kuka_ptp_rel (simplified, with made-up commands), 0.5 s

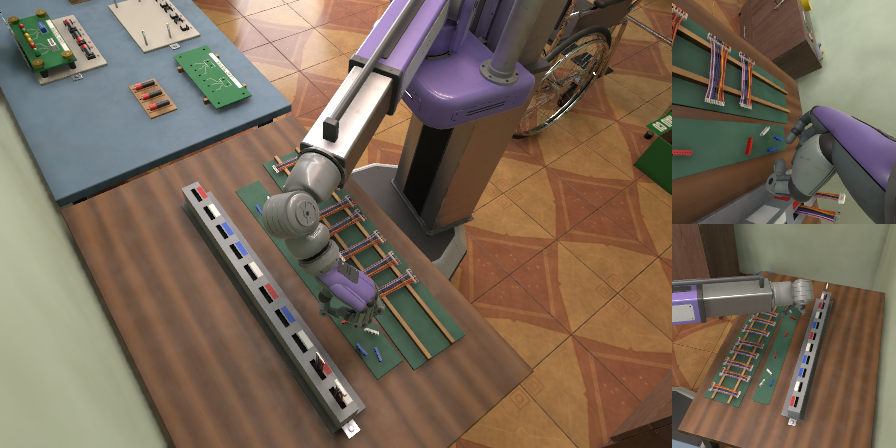R joints -39 85 178 43 -79 -120, 504 530 859, 22 32 -92, -82 57 1, 11, tips 18 27 104, 18 69 105, 7 36 87, -9 32 78, -18 32 70. Torso joints 607. Base. Camera 707 788 1593, -30 -50 -81, -90 43 7

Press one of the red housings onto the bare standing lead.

PTP_REL {A1 -1.38, A2 -0.67, A3 58.5, A4 -5.99, A5 -17.79, A6 -2.48}
